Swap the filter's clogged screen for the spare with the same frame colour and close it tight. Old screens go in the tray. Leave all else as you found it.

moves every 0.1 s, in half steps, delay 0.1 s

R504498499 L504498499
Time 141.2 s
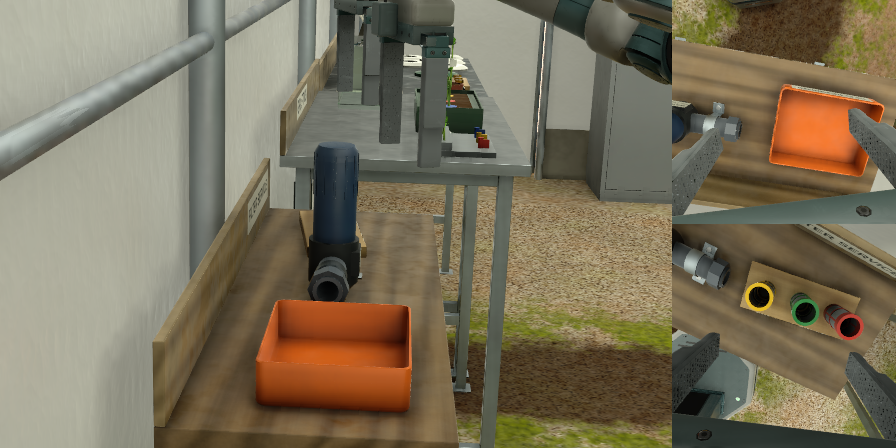C515 R510557671500600500475500597128e555503741 L521557558500600500525500403128e574501493

R509498504 L501498504500512500500
R517498513 L497498515500534500500
R528498524 L490498529500564500500
R537498535 L485496544500592500500
R539498536 L481496553500612500500e464518549
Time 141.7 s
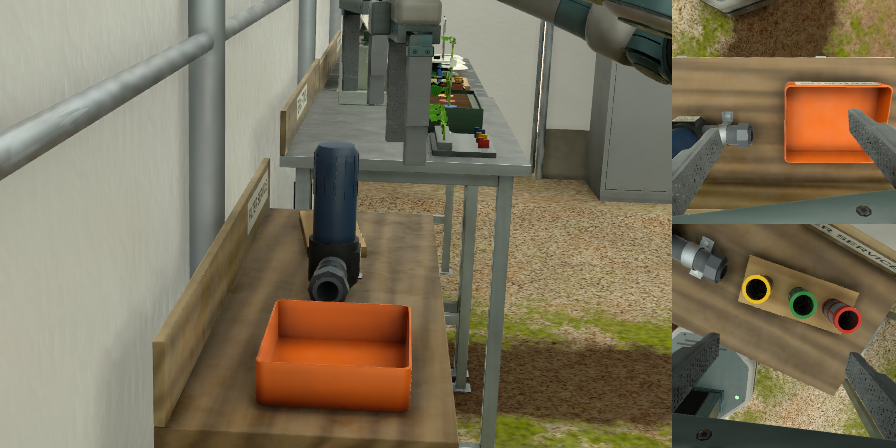C515 R513557674500600500475500597128e559505745 L519556562500600500493500400128e571503496

R534498531 L480496556500622500500e465516553
R523496519 L480498556500626502500e465514555
L480498556500628502500e467516555
R506496501 L480498558500628502500e466516559
L478496558500628500500e469512562
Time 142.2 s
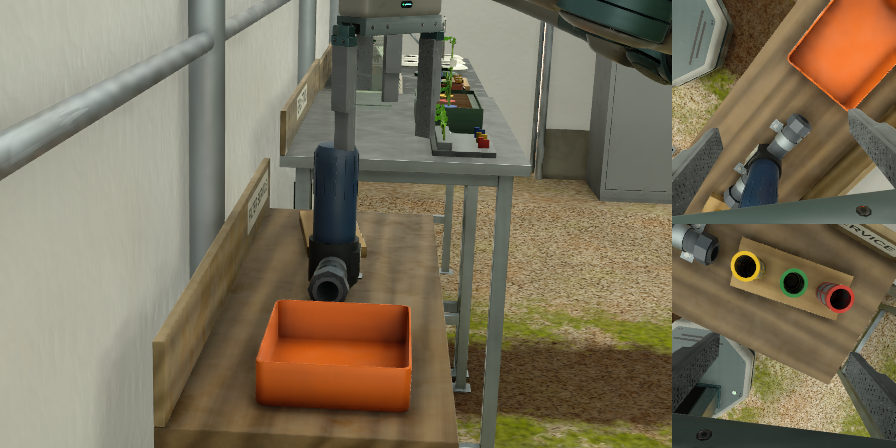C515 R518557679500600500475500597128e563507749 L514556575500600500416500446128e564506508

L481496560500626500500e475494563
L480496558500626500500e479488562
L480496558500628502500e481494560
L480496558502628502500e477506563
L478496558502628502500e478512565
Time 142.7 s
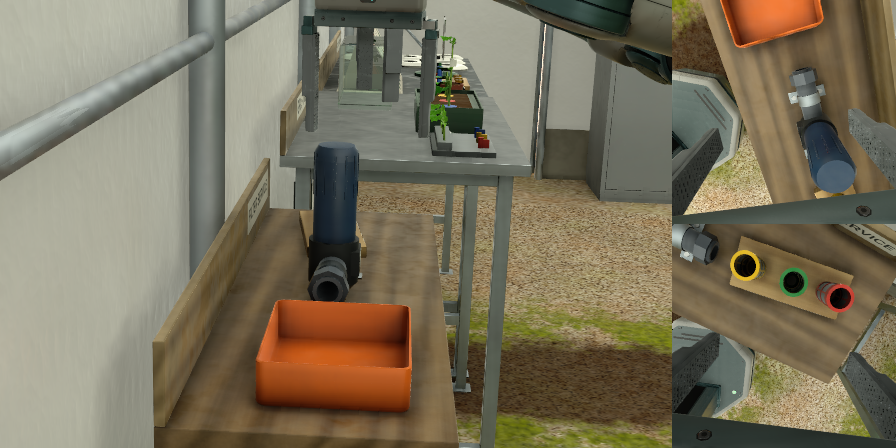C515 R518557679500600500475500597128e563507749 L509556588500600500408501538128e559505521

L478496558500628502500e479512568
L478496558500628502500e481512570
L481496560500628502500e483512569
L482496557500624500500e485510571
L482498555500620500500e488508573
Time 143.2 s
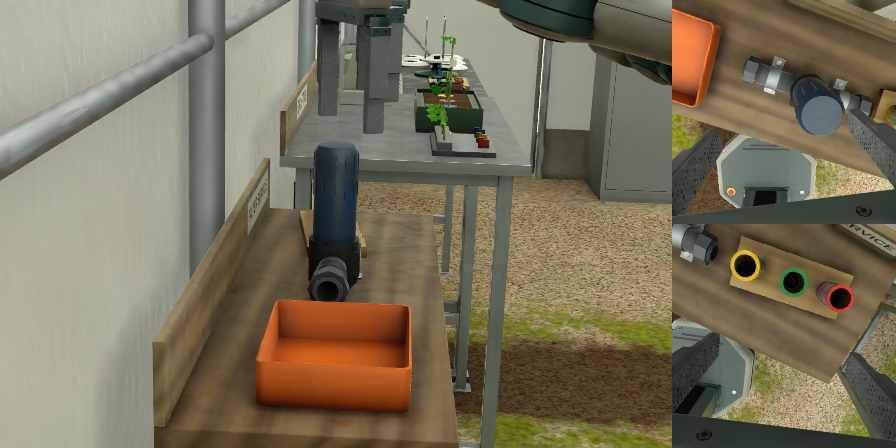C515 R518557679500600500475500597128e563507749 L504555601500600500478500598128e555507535

L484498547500604500500e492506563
L488498536500582502500e495504548
L493496522500554502500
hold
hold
